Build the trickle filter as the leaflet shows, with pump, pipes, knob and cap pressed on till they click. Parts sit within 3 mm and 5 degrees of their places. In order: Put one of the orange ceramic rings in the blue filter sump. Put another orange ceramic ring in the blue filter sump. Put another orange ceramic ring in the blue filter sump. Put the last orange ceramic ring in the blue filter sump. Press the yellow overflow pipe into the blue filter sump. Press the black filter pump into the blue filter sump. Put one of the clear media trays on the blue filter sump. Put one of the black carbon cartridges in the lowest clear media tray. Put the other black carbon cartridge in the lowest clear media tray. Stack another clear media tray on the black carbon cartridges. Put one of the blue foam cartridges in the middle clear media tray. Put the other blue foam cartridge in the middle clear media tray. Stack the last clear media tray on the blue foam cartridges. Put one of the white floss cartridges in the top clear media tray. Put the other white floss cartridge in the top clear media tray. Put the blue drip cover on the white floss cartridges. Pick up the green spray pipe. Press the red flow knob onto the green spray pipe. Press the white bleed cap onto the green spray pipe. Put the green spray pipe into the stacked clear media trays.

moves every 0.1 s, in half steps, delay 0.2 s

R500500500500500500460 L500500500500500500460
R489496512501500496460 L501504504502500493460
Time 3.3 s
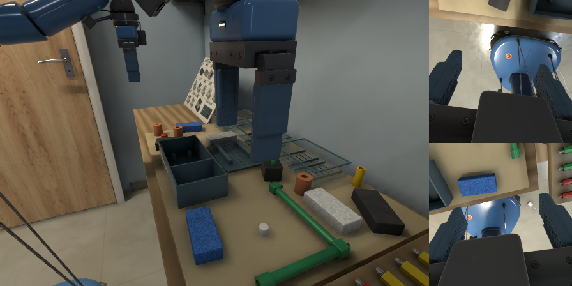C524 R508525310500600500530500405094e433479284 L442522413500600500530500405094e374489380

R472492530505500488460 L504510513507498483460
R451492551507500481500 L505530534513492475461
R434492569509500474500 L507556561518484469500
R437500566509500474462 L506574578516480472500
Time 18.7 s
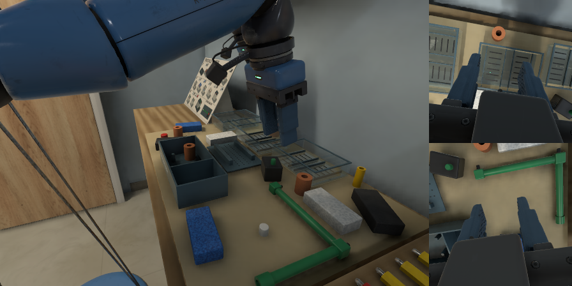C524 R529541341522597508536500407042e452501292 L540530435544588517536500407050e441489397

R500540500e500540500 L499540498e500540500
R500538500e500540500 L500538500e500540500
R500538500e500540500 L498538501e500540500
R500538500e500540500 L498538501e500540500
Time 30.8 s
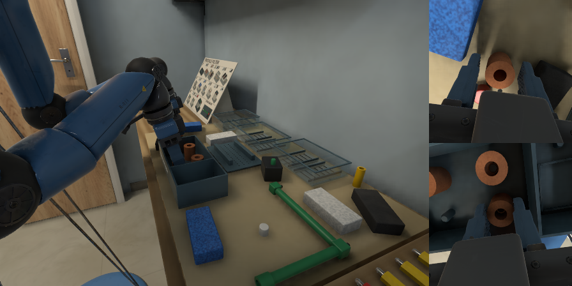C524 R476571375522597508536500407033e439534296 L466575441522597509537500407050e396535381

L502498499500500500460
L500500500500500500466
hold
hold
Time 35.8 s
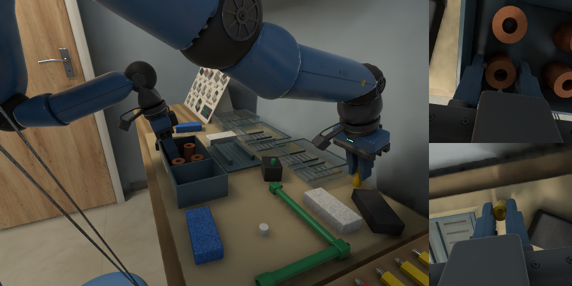C524 R586573361533593513536500407016e500493316 L469574394523597509536500407042e378534377

R500474500 L500468500
R499464498 L500452500
R496454499 L503442503500500500478
R477448499 L526444521
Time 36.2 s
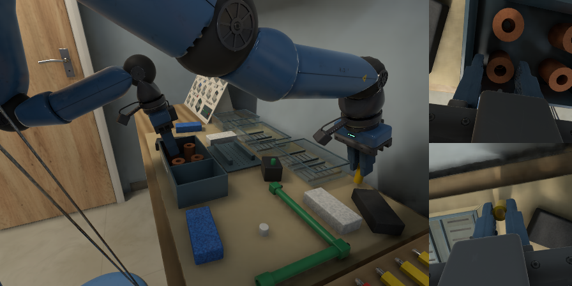C524 R587568361533593513536500407016e499497315 L469568394523597509536500407042e379534377

R454446500 L550452539501500497500
R431452501 L572466555
R410462501 L587480569503500497500
R398476501 L595490575503500495500
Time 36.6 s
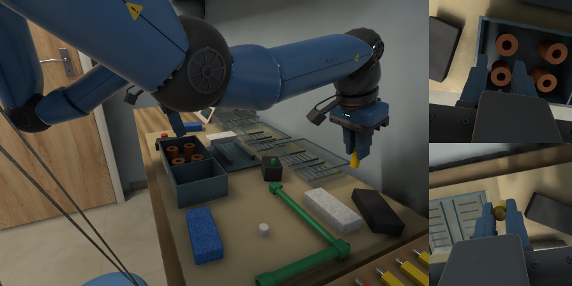C524 R577556361534593513536500407016e489508312 L479557401524597509536500407020e395535380

R391482501 L595496575502500493500
R391488499 L595500575503500495500
R391492501 L595504575503498495500
R391496501 L595510575504498492500
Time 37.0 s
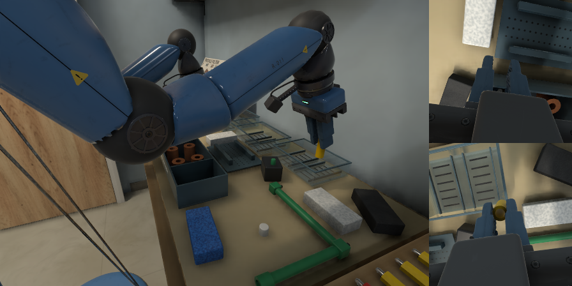C524 R554551361534593513536500407016e473521308 L500556418527596510536500407020e415533387

R389498501 L594514573
R389502501 L594518571503500495500
R391504501 L591524570502500493500
R391508501 L570528556503500495500
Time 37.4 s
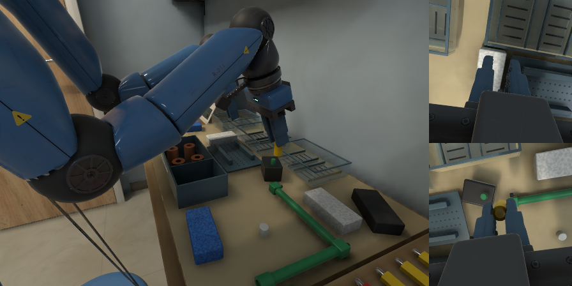C524 R529550361534593513536500407016e458529303 L521559435531594512536500407020e433525397

R391512501 L545528536503500497500
R397522499 L524522517
R408534500 L508508504501500497500
R439548500 L499502498
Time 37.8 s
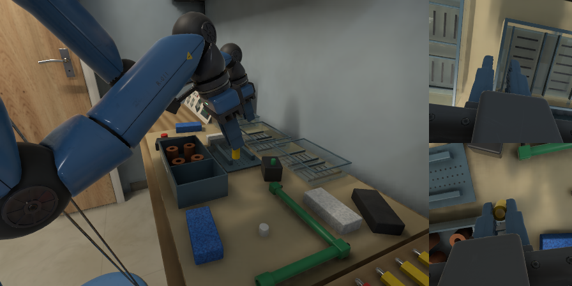C524 R506553361534593513536500407016e445533295 L533565444532594513536500407020e442519402

R477558501
R496554501
R501542502
R500524500
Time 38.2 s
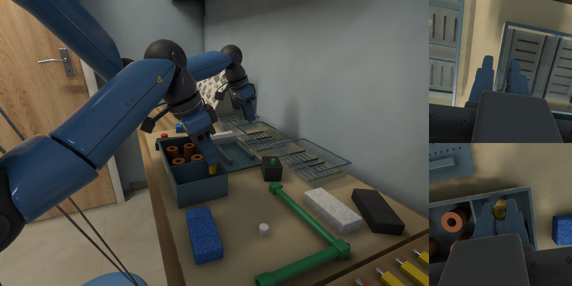C524 R498564362533593513536500407016e439535289 L533565444533593513536500407020e442519402

hold
hold
hold
R500504500
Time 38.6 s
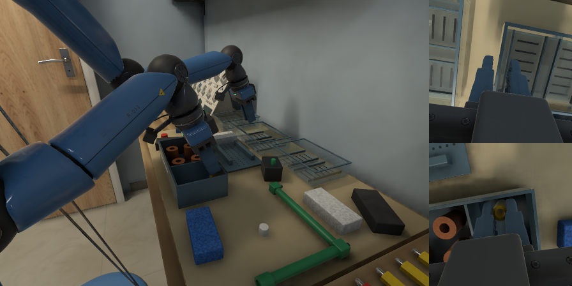C524 R498567361533593513536500407016e439535288 L533565444533593513536500407020e442519402

R500508500500498500500
R498512501
R498516501
R499518498
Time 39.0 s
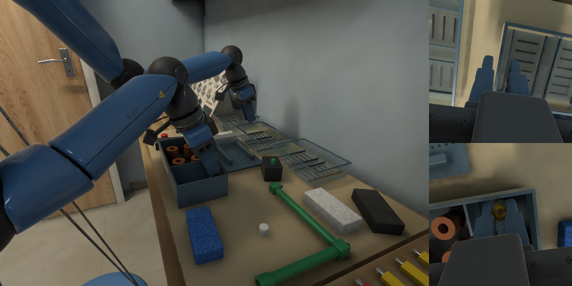C524 R498569362533593513537500407016e439535288 L533565444533593513536500407020e442519402

R500518500
R500510500
hold
hold
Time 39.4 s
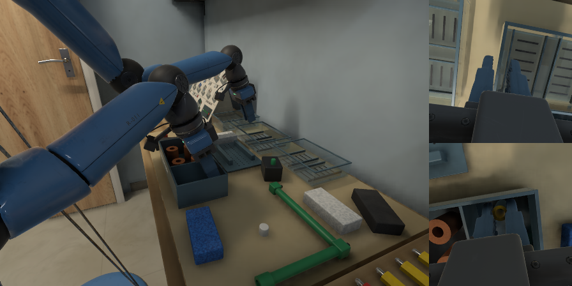C524 R498572362533593514537500407016e438535287 L533565443533593513536500407020e442519402

R500500500500500500500
hold
hold
hold
R500500500500500500515
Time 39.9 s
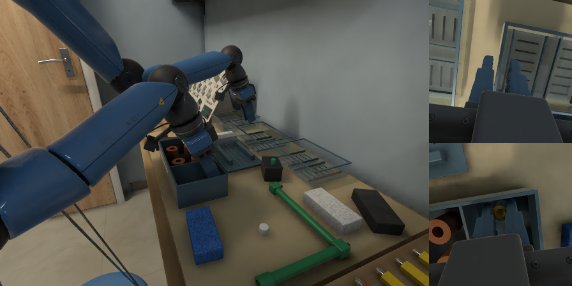C524 R498572362533593513537500407016e438535287 L533565444533593513536500407020e442519402

R501500502500500500508
hold
R500500500
hold
hold
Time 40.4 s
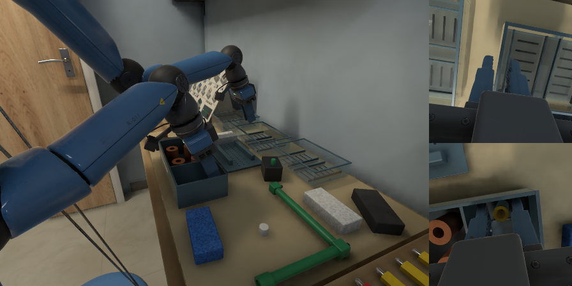C524 R498572362533593513537500407024e438535287 L533565444533593513536500407020e442519402

R500494500
R499486498
R497472499
R498456501
R508446504499494503536
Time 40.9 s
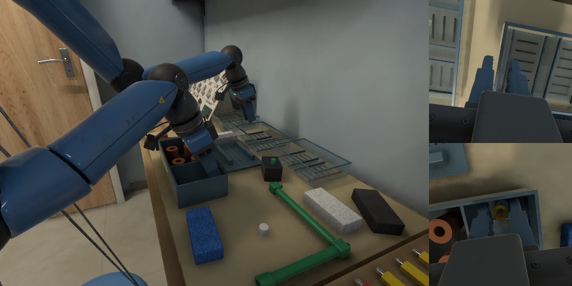C524 R498570361533593513537500407024e438535288 L533565444533593513536500407020e442519402

R524446509494478508500
R538454515492464513500
R550470520490456516500
R554486519488454516500
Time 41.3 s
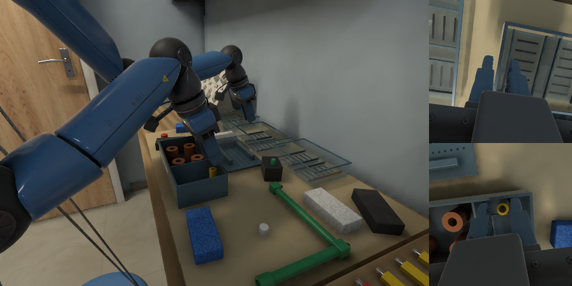C524 R501558363528595515547500412041e445533295 L533565444533593513536500407020e442519402

R554494519486452515500
R553496517483452514500
R553500517483452512500
R553504517482450510500
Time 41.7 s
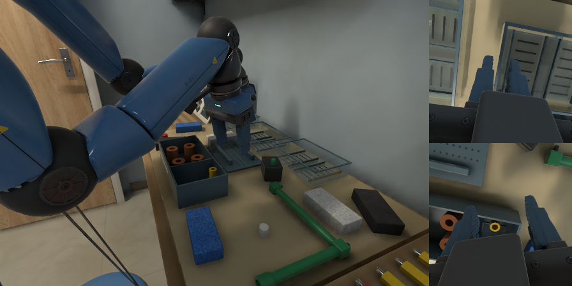C524 R515555368509599511579500438060e459527307 L533565444533593513536500407020e442519402

R555508514482452510500
R555512514482452508500
R557518515482452504500
R550522513484458501500
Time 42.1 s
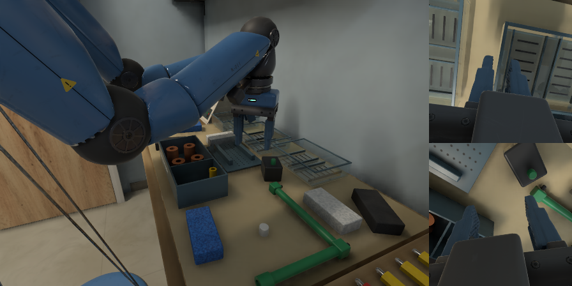C524 R526557371499600500595501467060e473517318 L533565444533593513536500407020e442519402

R537526509487470500500
R521524506493480498500
R509514501497492499500
hold
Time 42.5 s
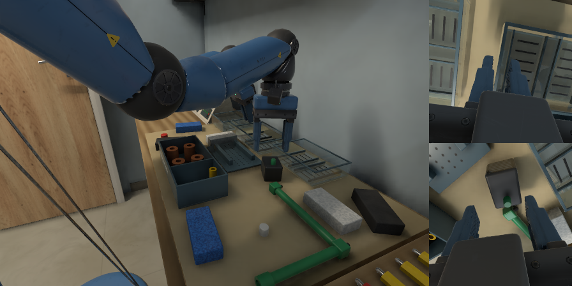C524 R536563373499599488600501497060e479509324 L533565444533593513536500407020e442519402

hold
hold
R501522502
R501544502
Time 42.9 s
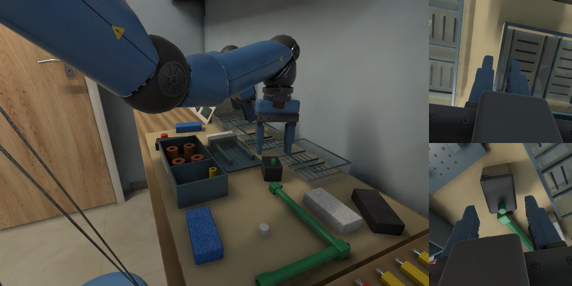C524 R536563373499599488600500497060e480508324 L533565444533593513536500407020e442519402

R498542501
R500530500501500497460
R500514500501500497460
R497504499500500500460
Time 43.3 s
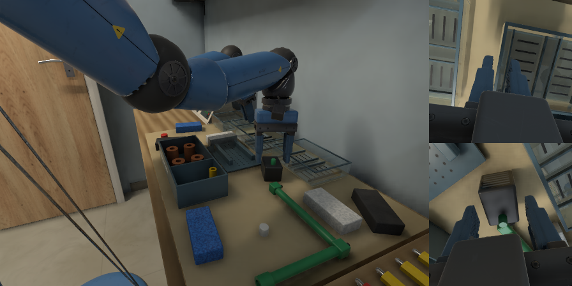C524 R536571373499599488600500497060e480508324 L533565444533593513536500407020e442519402

hold
R500500500500500500460
R500498500500500500490
R500498500500500500490
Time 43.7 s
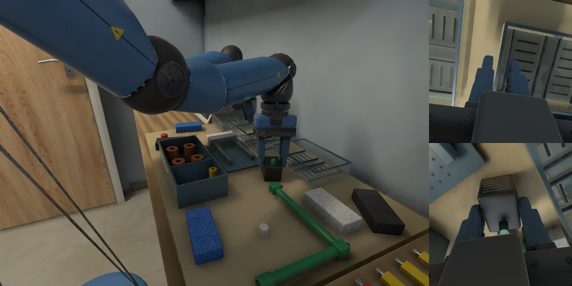C524 R536573373500599488600500497044e479508324 L533565444533593513536500407020e442519402

R500490500500500500490
R497476499501498497500
R488454495505482494500
R474436491508466491500
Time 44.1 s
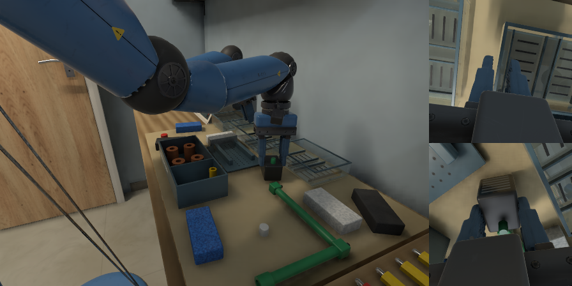C524 R536569373501599489600498500044e479509324 L533565444533594513536500407020e442519402

R460442487505456490500
R455456485503450491500
R455468485501448491500
R455474485501448491500
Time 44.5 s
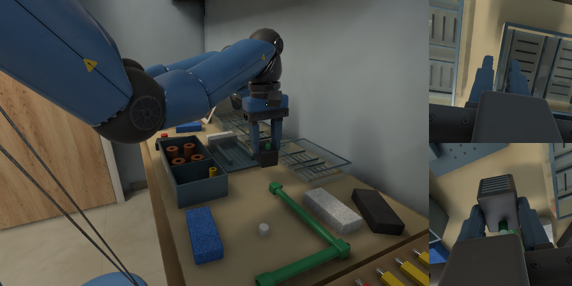C524 R529558371511599495595491529044e469519317 L533565444533593513536500407020e442519402

R453480485500446494500
R453482485500446492500
R453484485500448492500
R453486485496448493500
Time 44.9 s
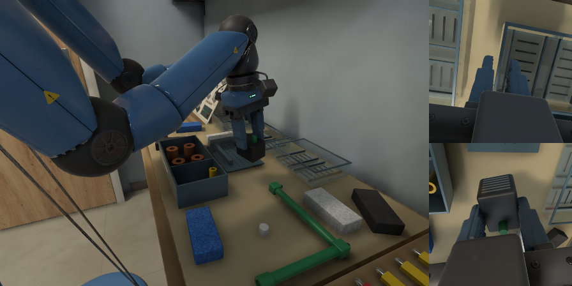C524 R518553368518598502575485565044e460526310 L533565444533593513536500407020e442519402

R453488485494448495500
R453490483494448495500
R451492484494448495500
R451494484494448495500
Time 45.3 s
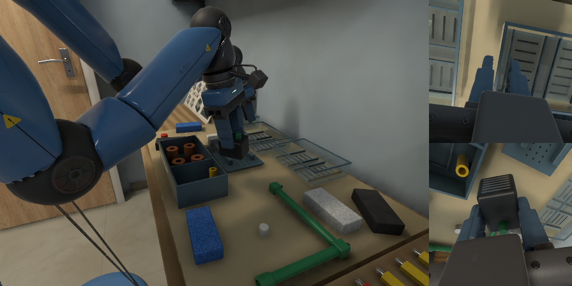C524 R508551364521598507542485589044e452530304 L533565444533593513536500407020e442519402

R451496484493448498500
R453500483491448499500
R453506485491446499500
R452512486492448500500
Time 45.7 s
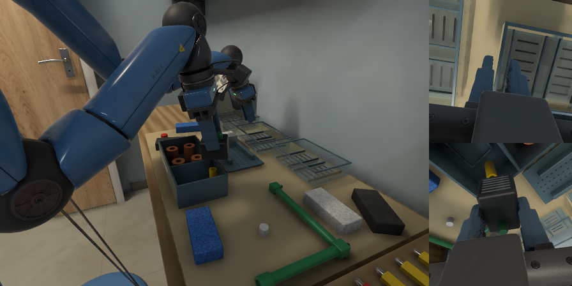C524 R497550361520597510503490599044e446533298 L533565444533593513536500407020e442519402

R455524485490452503500
R462538485487460504500
R476552489491476505500
R491562497497492503500
